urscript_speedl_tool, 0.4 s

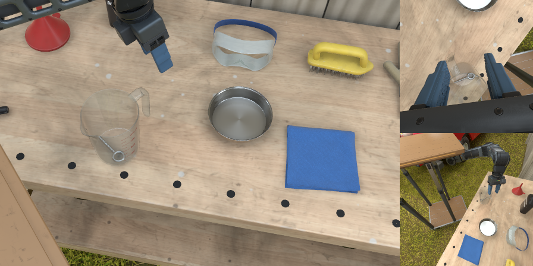R -58 769 624, 24 97 0, 53 -13 -83, 50. Camera 1917, 3 86 51, 100 -3 0

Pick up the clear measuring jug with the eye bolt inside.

speedl(in_tool([-0.067, -0.066, 0.090, 0.30, -0.35, -0.36]), a=5)
rq_move(1)
